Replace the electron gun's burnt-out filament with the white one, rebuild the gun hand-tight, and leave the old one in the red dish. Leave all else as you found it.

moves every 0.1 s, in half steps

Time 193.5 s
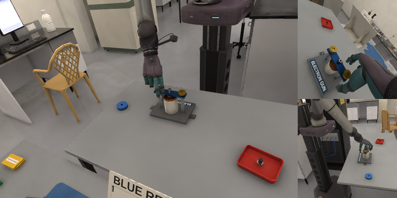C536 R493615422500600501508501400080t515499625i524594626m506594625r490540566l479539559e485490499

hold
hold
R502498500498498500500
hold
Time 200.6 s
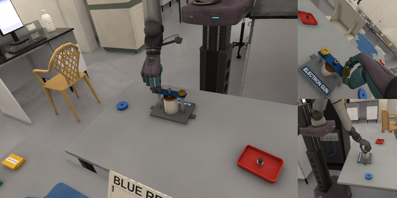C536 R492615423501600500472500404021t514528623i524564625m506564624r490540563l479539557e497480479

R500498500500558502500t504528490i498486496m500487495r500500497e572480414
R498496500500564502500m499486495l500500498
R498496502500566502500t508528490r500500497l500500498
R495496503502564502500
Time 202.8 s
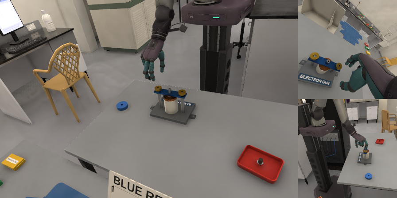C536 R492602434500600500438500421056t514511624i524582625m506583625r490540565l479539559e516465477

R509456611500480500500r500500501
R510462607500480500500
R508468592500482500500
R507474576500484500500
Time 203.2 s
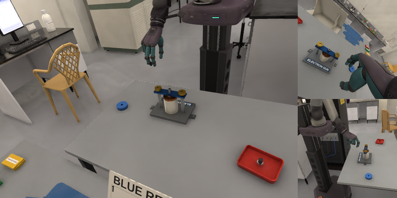C536 R494595450499600500447499415056t514511624i524582625m506583625r490540566l479539559e515458497

R504482551500488498500
R504490529
hold
hold
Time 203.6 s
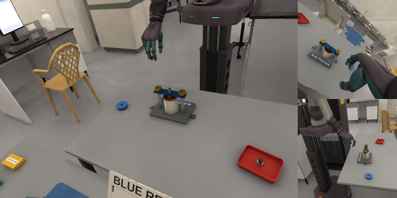C536 R494592458500600500452500412056t514511624i524582625m506583625r490540566l479539559e516457506

hold
hold
hold
hold
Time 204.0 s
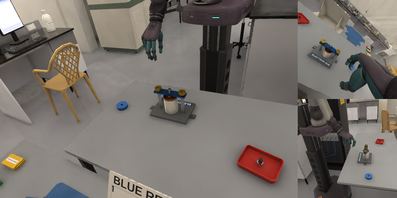C536 R494593458500600500453500412056t514511624i524582625m506583625r490540566l479539559e516457506

hold
hold
hold
hold
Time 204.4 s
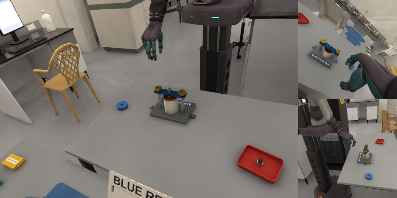C536 R494593458500600500452500412056t514511624i524582625m506583625r490540566l479539559e516457506

done
